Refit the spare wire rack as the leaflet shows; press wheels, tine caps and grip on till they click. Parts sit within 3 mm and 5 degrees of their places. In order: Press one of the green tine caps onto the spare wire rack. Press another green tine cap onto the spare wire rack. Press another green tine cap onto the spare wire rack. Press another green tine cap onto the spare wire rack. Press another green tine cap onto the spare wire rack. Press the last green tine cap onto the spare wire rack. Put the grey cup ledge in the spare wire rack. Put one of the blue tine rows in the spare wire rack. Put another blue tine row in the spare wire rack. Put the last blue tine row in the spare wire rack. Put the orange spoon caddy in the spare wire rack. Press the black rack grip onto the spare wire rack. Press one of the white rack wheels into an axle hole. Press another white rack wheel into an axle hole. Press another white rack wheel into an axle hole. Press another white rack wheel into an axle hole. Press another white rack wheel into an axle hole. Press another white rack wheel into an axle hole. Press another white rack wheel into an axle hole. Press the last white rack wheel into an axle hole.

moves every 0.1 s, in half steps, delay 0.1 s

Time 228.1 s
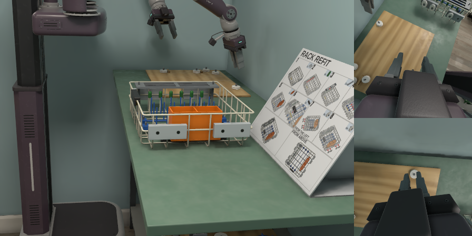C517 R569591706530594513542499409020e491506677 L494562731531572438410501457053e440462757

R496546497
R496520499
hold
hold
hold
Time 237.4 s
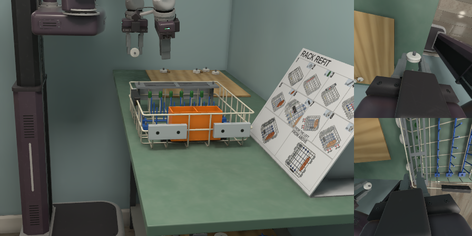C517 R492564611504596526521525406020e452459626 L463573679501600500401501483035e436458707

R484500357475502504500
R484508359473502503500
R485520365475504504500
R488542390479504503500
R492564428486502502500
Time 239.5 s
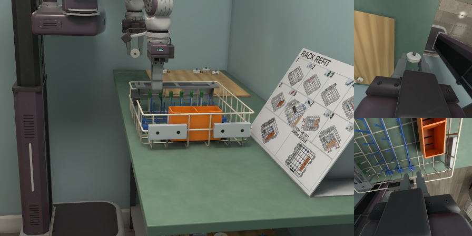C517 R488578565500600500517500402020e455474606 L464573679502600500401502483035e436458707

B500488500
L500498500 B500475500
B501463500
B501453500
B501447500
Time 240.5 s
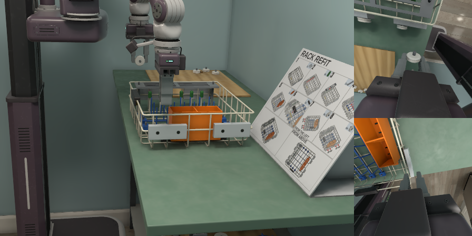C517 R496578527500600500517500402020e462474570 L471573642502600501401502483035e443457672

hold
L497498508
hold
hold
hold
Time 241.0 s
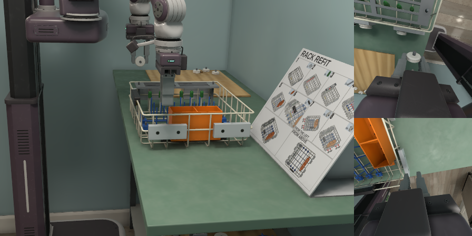C517 R496577524500600500518499402020e463474565 L472573639502600500401502483035e444457666

hold
hold
hold
hold
hold
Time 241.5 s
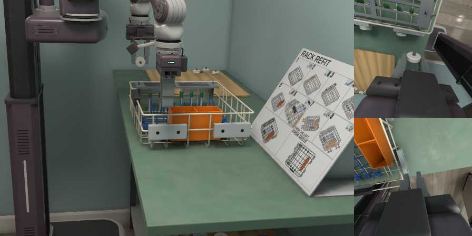C517 R497578523500600500517500402020e464474564 L472573638502600500401502483035e444458666

hold
R505516509500498500500 L492512499500498500500
R509534518500496502500 L488530498500494502500
R506550515 L492558499
R503554507498498500500 L498584502
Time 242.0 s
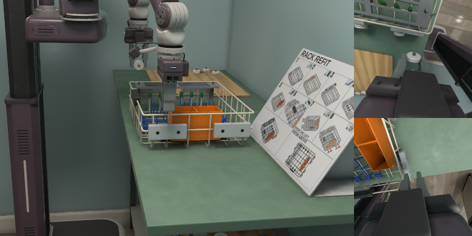C517 R498583525499600500519500402020e465476564 L470578638501600501402501481035e445460664

R500538502 L498596502
R498514502 L498590502498500498500
L497562504
L497534504
L497512504
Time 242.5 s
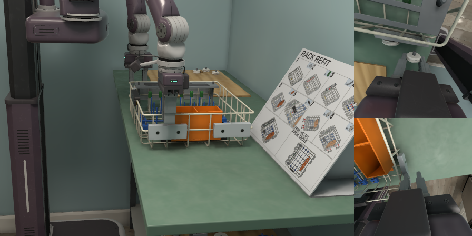C517 R498590526499600499520499402020e467482563 L470599638501600500402501480035e452476657

hold
hold
L500498500
hold
hold
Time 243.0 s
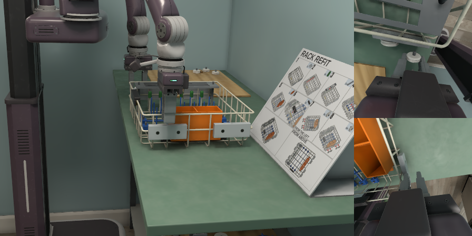C517 R498590526499600499520499402020e467482563 L470600638501600500402501481035e452478657

hold
hold
hold
R498498500
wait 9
L498498500
hold
hold
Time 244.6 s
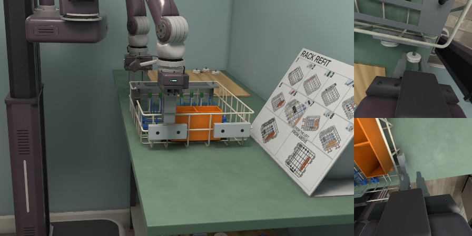C517 R498590526499600499520499402020e467482563 L470600638501600500402501480035e452478657

hold
R496498511 L502500490
R495498519 L504500478498500500500
R495498517 L502498478
R496498510 L501498482
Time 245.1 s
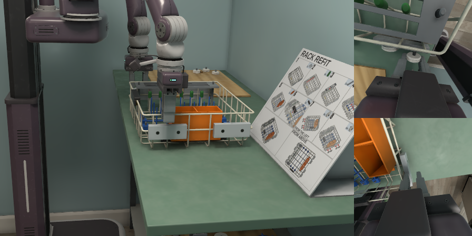C517 R497590528499600499520499402020e467481564 L471600634501600500402501480035e452478656

L501498484498500500500
R497498504502500500500 L501498482
R496498510 L502498478
R496498513 L501500480
L501500482
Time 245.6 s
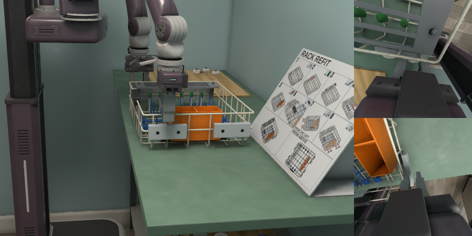C517 R498590528500600499520499402018e467481564 L472600631501600500402501480035e451479654

R493500515 L501500482
hold
hold
R492500511 L500500490
R493500505 L499500496
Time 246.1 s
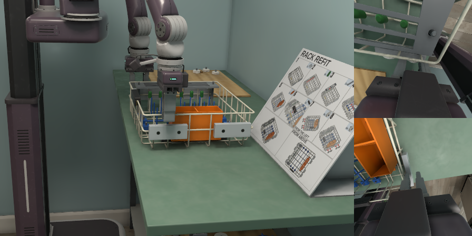C517 R498590528500600498520498402018e467480565 L472600630501600501402501480035e451480653

R494500501 L497500504
R494500499 L496500510
R496498499
hold
hold
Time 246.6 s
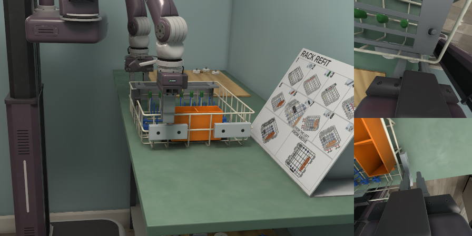C517 R497590527499600500520500402020e467481564 L472600630501600499402501480035e451479654

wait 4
L496500510500502500510
L496500510500502500509
hold
hold
hold
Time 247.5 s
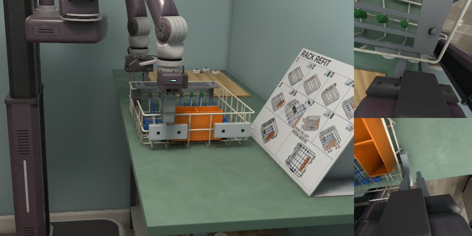C517 R497590528499600500520500402020e467481564 L472600630502600498402501480035e451479654

hold
hold
hold
hold
hold
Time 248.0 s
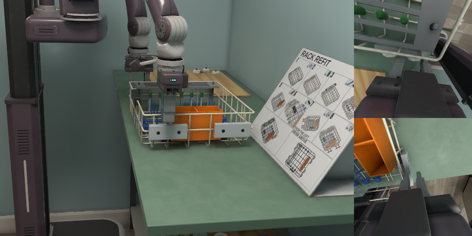C517 R498590528499600500520500402020e467481564 L472600631501600498402501481044e451479655

R499494496 L496494510
R499484492 L495486517
R498452498 L497464518500498500500
R498418512500496498500 L499446518500496500477
R496400546501486492500 L501456541500488500500
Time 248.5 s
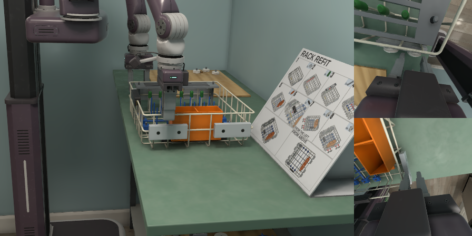C517 R498586526499600500520500402020e466479564 L471597633501600498402501481044e451476656

R492402582504478489532 L506480574502476500500
R491434614507470485500 L510494607502466502500
R491470634511462484500 L515498628500460500500
R491492645517460485500 L515500637500456500500
R489498646521460485500 L515500637502454500500
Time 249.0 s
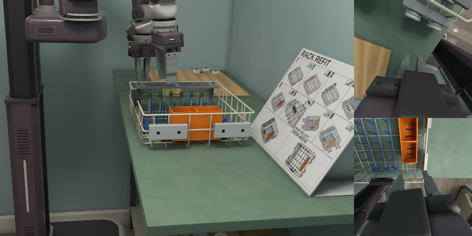C517 R496567548510599504540500409052e457459580 L474591655501600498409500459021e454468669

R489498646525462484500 L517498637502454500500
R487498648527462486500 L515498638502456500500
R486496652531464487500 L514500640502456500500
R486494652533464485500 L514500640502454498500
R486494650538464482500 L514502640504454499500
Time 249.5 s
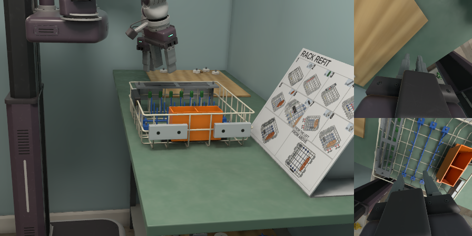C517 R493567586516595528569510428052e451455593 L478590690501600498433499426021e461465694

R486492650540466482500 L514502640504456501500
R485492650537466486500 L514500640502456500500
R483492649532464489500 L516498641502454500500
R479494647525464494500 L516500641502454500500
R477494644519462495500 L515500638502456500500
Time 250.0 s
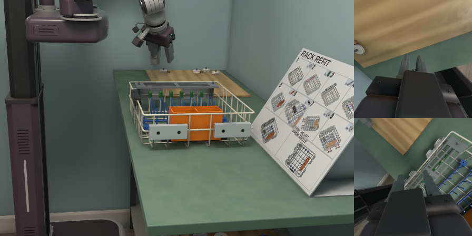C517 R490566625512580559589518458052e451459602 L482591726501600499468499405021e462467721

R478494642518462491500 L517500639504456501500
R478494642517460487500 L517500637504454501500
R478492640515460482500 L515502628502458500500
R478492638516462480500 L511508612502464500500
R478494630513464482500 L507530576504476501500
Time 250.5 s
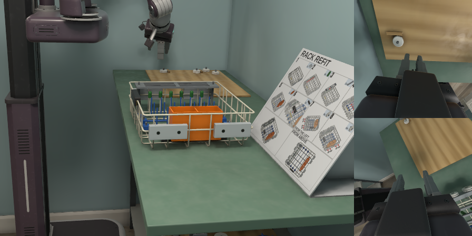C517 R485565662495571570599514493052e454464616 L486591762501600499508499400021e459472742

R480496614511466484500 L503548539504486499500
R486496579508476487500 L502540514
R491496541505488493500 L500516502
R493496515503496496500 L498502498
hold
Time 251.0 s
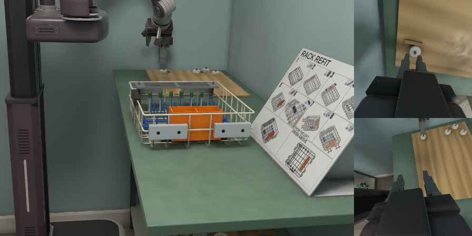C517 R481565687485567572598502519052e455469626 L487599773501600500520500402021e460482749

L498498498500500500500
hold
hold
hold
hold
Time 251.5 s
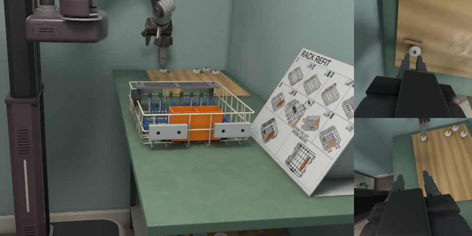C517 R481565688485567573598501519052e455469627 L487599773501600500520500402021e460482749

R499498494 L499496496
R499498492 L499496494
hold
R499500496
hold
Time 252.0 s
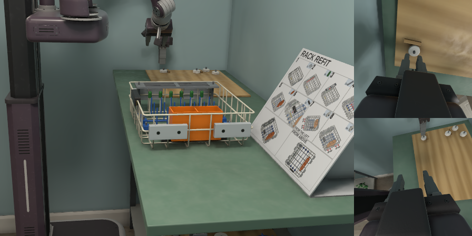C517 R481565687485567573598501519052e455469626 L487599772501600500520500402021e460482749

hold
L504508499500502500500
L515526496
L517532497500502500500
L509528497
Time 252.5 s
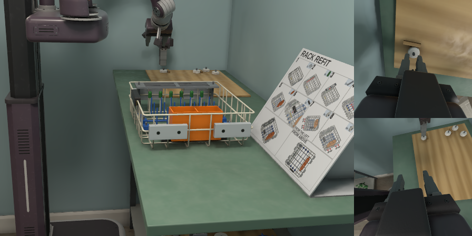C517 R481565687485567573598501519052e455469626 L489602772501600500519500402021e461484749

L500516498
hold
hold
hold
R498498498 L500498498502502500480
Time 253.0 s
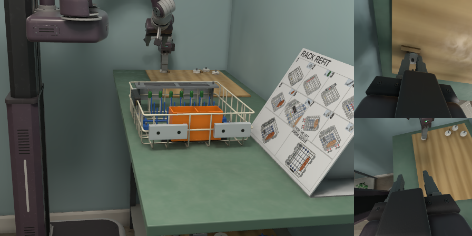C517 R481565687485567573598501519052e455469626 L490606772501600500518500402021e463488749

hold
L498498498500500500500
hold
hold
hold
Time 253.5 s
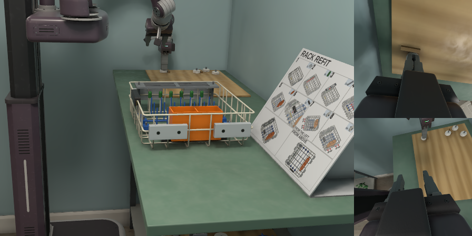C517 R481565687485567573598501519052e455469626 L490606772500600500518500402007e463488749

L498486498
L499470494498500500500
L497434471492500499500
L492400440484500497500
L489374401474500496500
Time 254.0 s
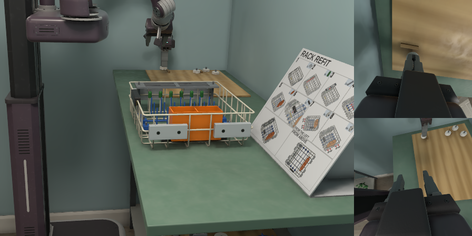C517 R481565687485567573598501519052e455469626 L490600770501600498518498402007e461482748

L486368370465500494500
L485382353458502495500
L483406351456502495500
L483442351456502495500
L485470351457500493500
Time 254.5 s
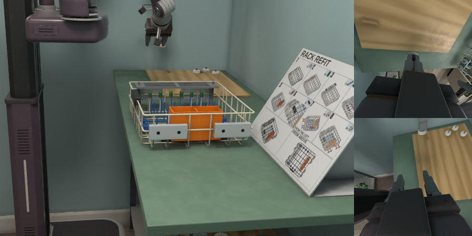C517 R481565687485567573598501519052e455469626 L487570738506596471517470406007e451457733

L485486353457500493500
L484490357457500493500
L484492380465500494500
L487492409472500495500
L493494448482500497500
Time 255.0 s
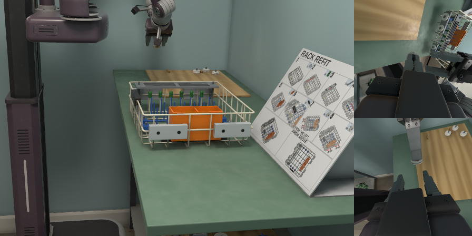C517 R481565687485567573598501519052e455469626 L483566702511580440514439422007e451457724

L496498477
hold
hold
hold
hold
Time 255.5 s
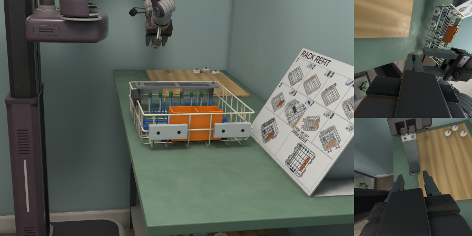C517 R481565687485567573598501519052e455469626 L483565695512574434513433427007e452458723

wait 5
L496498499
hold
hold
hold
R502510502498500500500
R505524507498502502500e524508516 Le498500500
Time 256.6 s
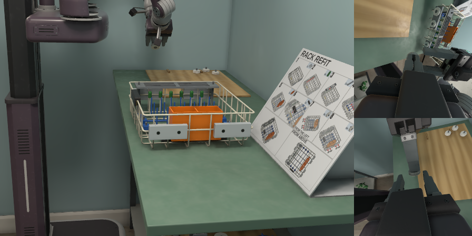C517 R481565687485567573598501519052e455469626 L482565695512574434513433427007e451458723

R501530518498502502500e528512525
R496528526e522514528
R495518519e511512520 L498500500
R496506510e503506509
Re500504502
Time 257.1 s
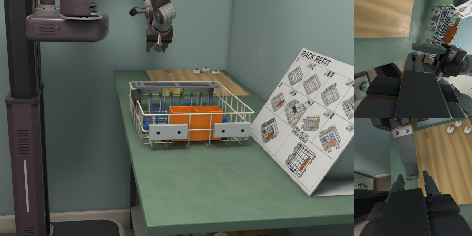C517 R481572692485568572598502518052e460472632 L483566695512574434513433427007e451458723

hold
hold
R498498498500500500460
R498498498500500500460
R498498500500500500460
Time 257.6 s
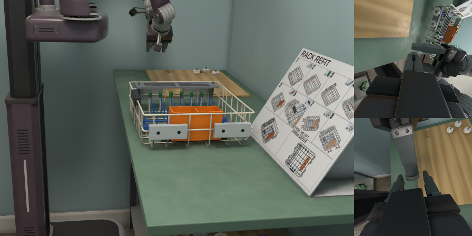C517 R481572692485568572598502518038e460472632 L482566695512574434513433427007e451459723

R498498500500500500490
R498498498500500500490
R498500498500500500490
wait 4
R498498500
hold
hold
L498498500500500498513
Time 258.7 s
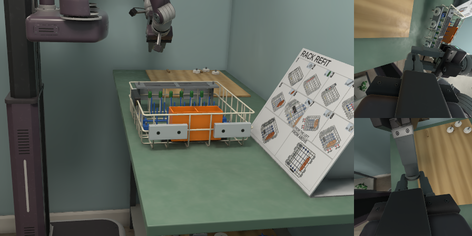C517 R481572692485568572598502518034e460472632 L482566695512574434513433427007e451459723

hold
hold
L498498498
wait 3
R498498498 L496486510
R501498494 L495474519502500500500
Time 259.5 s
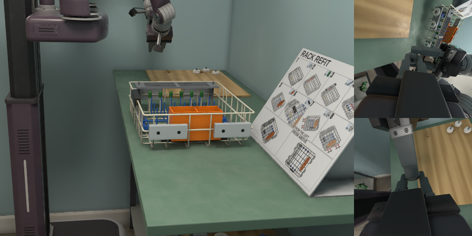C517 R481572692485568572598502518034e460472632 L483566695513574434513433427020e451459723

R508498475496500497500 L500476512510500502500
R519500448493502495500 L509486495524500504500
R535502415489502492500 L521498471551500511500
R546504388486502489500 L533504451572500516500
R546502384486502489500 L540502442571500512500
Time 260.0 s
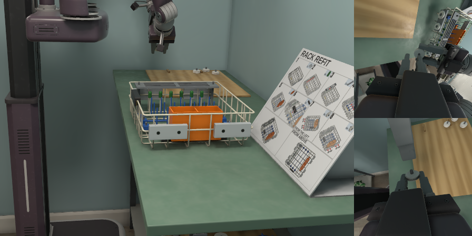C517 R485572682488572569598500517034e461470627 L484562696509586450515449415020e448451716

R542502396485502491500 L542500442559500508500
R541502402483502491500 L542500444546498506500
R545504392481502491500 L548500435530498503500
R550502377482504489500 L551498426516498501500
R553502369480504488500e521490449 L553498416e516518468
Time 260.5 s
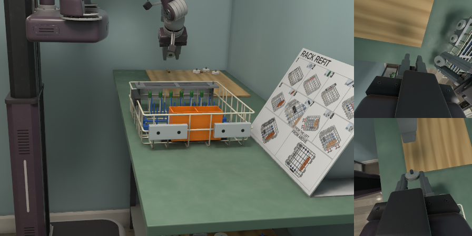C517 R498572654496580560598493516034e464467615 L497563680501600497518497402020e457448692

R553502367480502488500e513492472 L556500412500498498500e529534450
R555502369479502490500e519500450 L555506414501498494500e521522473
R555502367480504488500e521502451 L557520416502500490500e527548448
R553502369480504488500 L559550417503500482500e528568442
R553500371480504488500 L558576421502498476500e531582440
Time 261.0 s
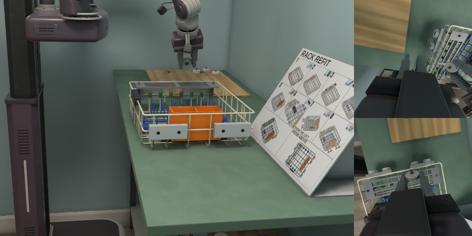C517 R512573620505588547598486515034e469466602 L512564657505600502518501402020e464459678

R553500371480502488500 L550592433500498476500e530590446
R553500371480504488500 L537592452501500482500
R553498369480504488500 L521574475500500488500
R553498371480504488500 L507548493
R553498371480504488500 L500524502
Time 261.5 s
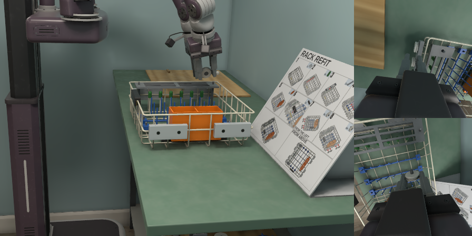C517 R527573586515593533596478516034e473471589 L525586641521598505519501402020e471480665

R553496371480504486500
R553496369480502486500
R553502369480502486500
R553514369480504486500
R552532377482504487500 L497498504
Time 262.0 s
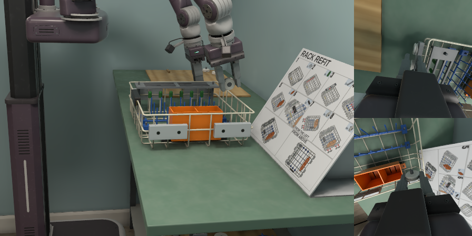C517 R542574552525595518594471518034e479481575 L525589641522598504519500402020e471482664

R542564400484504489500
R531590428487504492500
R515600462
R504590487495500495500
R500560498
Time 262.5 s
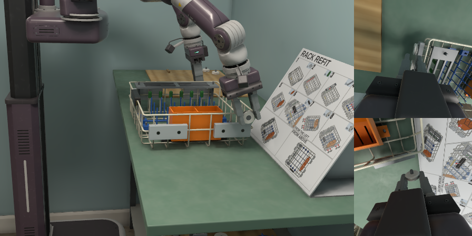C517 R552592529532595508593467519034e484507564 L525589641522598504519500402020e471482664

R498532502
R497512504
hold
hold
hold
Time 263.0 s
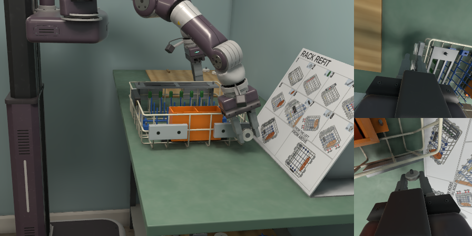C517 R552601529533594506592466519034e484515564 L525589641522598504519500402020e471482664

hold
hold
R497496506 L497498504
R497496508
L497498504
R497496504
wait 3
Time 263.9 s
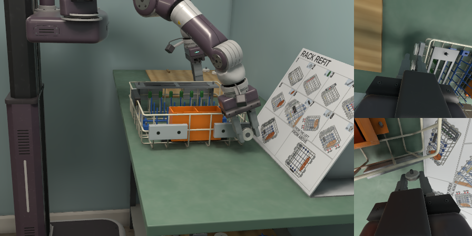C517 R552601530533594506592466519034e484514564 L525589641522598504519500402020e471482665

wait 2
R494498513502502500500 L497496493
R492498525 L498496487500498500500
R492498525 L497498491
R495496519502500500500
R495496519 L498498500500500500500
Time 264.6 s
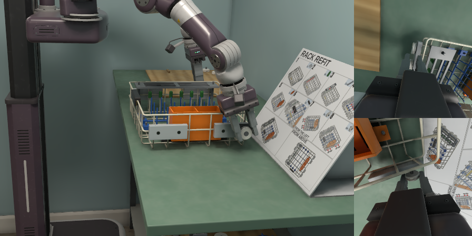C517 R551601533533594507592466518034e484512566 L525589639521598504520500402020e471483663

R492496521
R494496523 L499498496
R494496523 L500498490
R495496519
hold
